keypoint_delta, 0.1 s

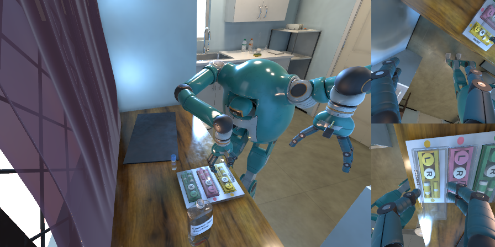R 150 588 579, 7 100 6, -97 8 -23, 49, tips 0 -33 145, 12 33 146, -12 33 146. L 411 386 430, 0 100 0, -68 0 73, 126, tips 0 75 145, 12 -74 147, -12 -74 147. Base. Camera 689, -1 53 85, 100 2 0

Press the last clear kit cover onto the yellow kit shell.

R509530496487501495516499501t500536486i500472492m500472492 L500500500
